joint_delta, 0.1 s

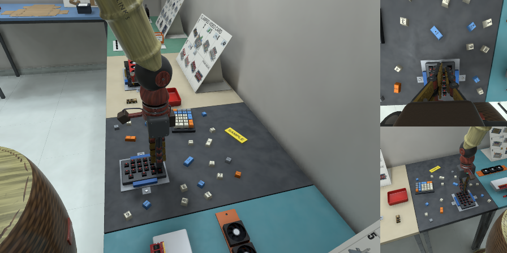R joints -14 10 42 106 0 22 21, 454 109 56, 0 0 -100, -10 -99 0, 6. Torso joints 244. Camera 349 -346 552, 31 72 -62, 93 -37 5

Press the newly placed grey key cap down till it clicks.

R529488491504507514444525
